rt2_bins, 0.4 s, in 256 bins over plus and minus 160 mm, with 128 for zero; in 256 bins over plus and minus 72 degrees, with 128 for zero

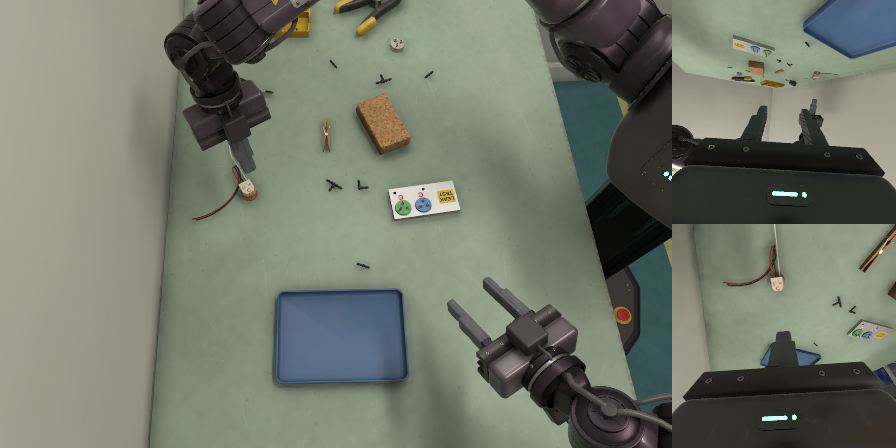R 483 -536 945, 10 32 -94, -96 29 0, 0. L 437 -141 997, -25 -87 -42, 96 -28 -1, 47. Base. Camera 695 -147 1674, -29 -27 -92, -68 74 0

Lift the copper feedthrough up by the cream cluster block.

0 125 109 102 128 128 129 162 128 128 128 128 128 128 145 128 128 128
